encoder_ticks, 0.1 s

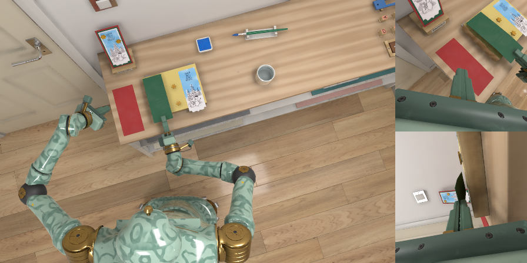R joints 52 18 -94 92 -29 -80 -143, 545 14 55, 97 26 0, 0 0 -100, 1. L joints 54 51 -40 105 -136 83 -26, 571 238 144, 46 -40 -80, -65 -76 0, 0. Torso joints 305. Base. Camera 251 -137 1471, 16 0 -99, -2 -100 -1
2644,2250,984,3100,1720,1140,426,1,2668,2627,1588,3239,506,2998,1751,0,305,0,0,2048

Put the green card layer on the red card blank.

2632,2186,994,3078,1737,1115,396,0,2668,2627,1588,3239,505,2998,1751,0,305,0,0,2048
